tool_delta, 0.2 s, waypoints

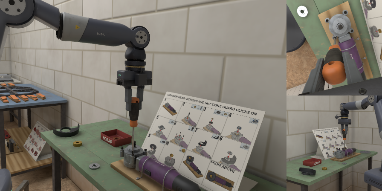R -22 164 710, 1 100 0, 81 -1 59, 31. Camera 411, 1 17 98, 100 -6 0

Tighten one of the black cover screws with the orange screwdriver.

R500502503501500560469
